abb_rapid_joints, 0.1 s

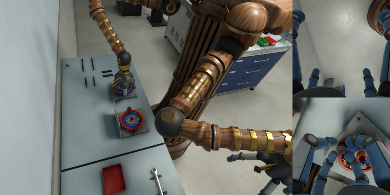R joints 29 100 -126 130 72 -56 -147, 454 -88 919, 1 0 -100, -34 -94 0, 32, tips 0 -26 179, 26 0 179, 0 26 179, -26 0 179. L joints 16 75 81 127 -83 -106 -21, 211 687 1110, 0 0 -100, 50 -87 0, 195, tips 0 110 179, 110 0 179, 0 -110 179, -110 0 179. Torso joints 414. Base. Camera 744 600 1763, -37 -53 -77, -87 48 9
T_ROB_R: MoveAbsJ [28.6,99.8,-126.5,129.9,72.2,-56.3,-146.6], vmax, fine, tool0;
T_ROB_R: g_MoveTo 32.3;
T_ROB_R: Set_thumb [0.0,-26.2,178.7];
T_ROB_R: Set_index [26.5,-0.1,178.9];
T_ROB_R: Set_middle [0.3,25.8,178.9];
T_ROB_R: Set_ring [-26.4,-0.1,178.8];
T_ROB_L: MoveAbsJ [16.0,75.1,80.6,126.6,-83.0,-106.3,-20.5], vmax, fine, tool0;
T_ROB_L: g_MoveTo 195.4;
T_ROB_L: Set_thumb [0.0,109.8,178.8];
T_ROB_L: Set_index [109.8,0.0,178.8];
T_ROB_L: Set_middle [0.0,-109.8,178.8];
T_ROB_L: Set_ring [-109.8,0.0,178.8];
Set_torso [414.5];
Set_base [0.0,0.0,0.0];

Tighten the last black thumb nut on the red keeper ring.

T_ROB_R: MoveAbsJ [28.6,100.0,-126.6,130.0,72.3,-56.0,-148.9], vmax, fine, tool0;
T_ROB_R: g_MoveTo 32.0;
T_ROB_R: Set_thumb [0.0,-26.0,178.7];
T_ROB_R: Set_index [26.6,0.0,178.9];
T_ROB_R: Set_middle [0.6,26.3,178.7];
T_ROB_R: Set_ring [-26.5,-0.1,178.8];
